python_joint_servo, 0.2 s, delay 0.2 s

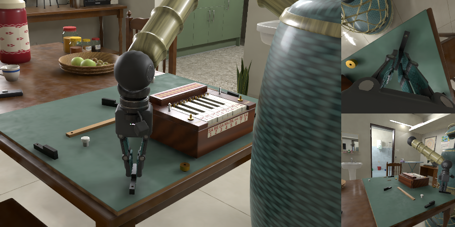R joints 118 8 65 125 104 59 -28, 452 144 54, 0 0 -100, 71 70 0, 11. Torso joints 506. Base. Camera -169 682 508, 64 -68 -36, -72 -70 3
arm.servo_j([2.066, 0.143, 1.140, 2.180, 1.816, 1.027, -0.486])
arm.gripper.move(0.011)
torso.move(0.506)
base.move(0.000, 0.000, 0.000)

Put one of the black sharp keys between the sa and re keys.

arm.servo_j([2.150, 0.200, 1.184, 2.193, 1.929, 1.065, -0.340])
arm.gripper.move(0.007)
